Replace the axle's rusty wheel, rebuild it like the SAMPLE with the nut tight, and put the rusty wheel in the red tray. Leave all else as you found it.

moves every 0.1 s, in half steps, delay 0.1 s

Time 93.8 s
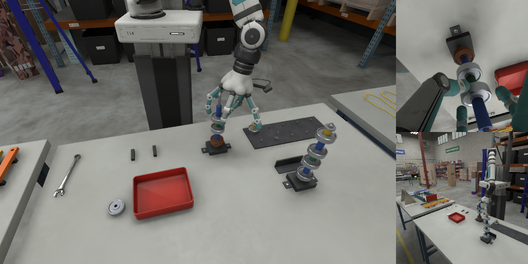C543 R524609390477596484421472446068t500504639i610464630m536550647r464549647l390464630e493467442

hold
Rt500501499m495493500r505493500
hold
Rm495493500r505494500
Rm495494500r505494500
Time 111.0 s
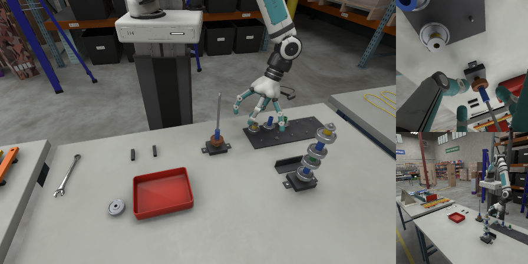C543 R543619400463589474426455450068t500503639i610464630m536549647r464549647l390464630e512482448

R409488461495500505500
R415500462497500504500
R427512462499500504500
R446526469
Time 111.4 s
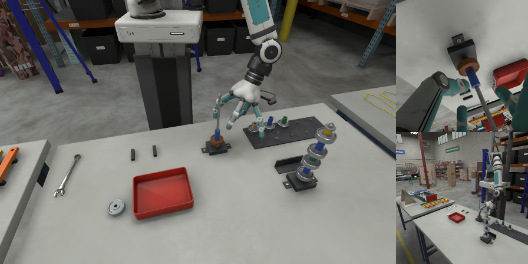C543 R525620391461588473428452450068t500503639i610464630m536549647r464549647l390464630e505479441

R463536478
R480534489
R490524496498500500500
hold
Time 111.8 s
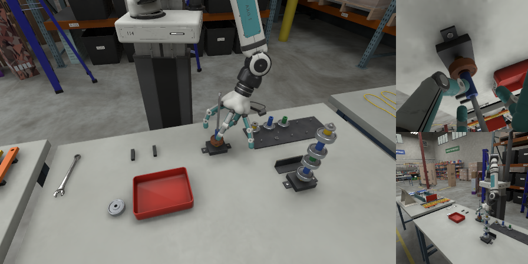C543 R520627387460588473428452451068t500503639i610464630m536550647r464550647l390464630e506484437

R498500502
R498498502
hold
Rt500502499m495494500r504494500
Rm497497501r502498501
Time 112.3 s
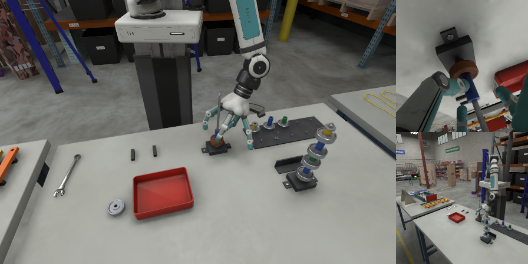C543 R520627387460587472428452451067t500503639i610464630m536549647r465549647l390464630e506484437

Rm498498501r502498501
Rm498498501r502498501
Rm498497501r502497501
hold
Rm498497501r502497501
